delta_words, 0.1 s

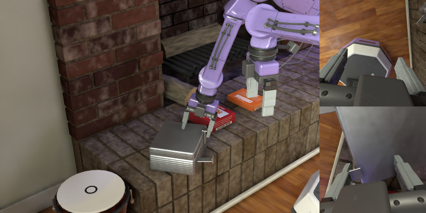R 87 841 1393, -22 97 7, -92 -24 30, 80. L 228 561 1052, -1 100 0, -20 0 98, 94. Camera 933, -2 47 88, 100 5 0

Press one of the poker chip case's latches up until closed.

R right 3 down 18 near 1 tipnear 1 tipright 5 close 8 L left 3 down 1 away 1 tipaway 0
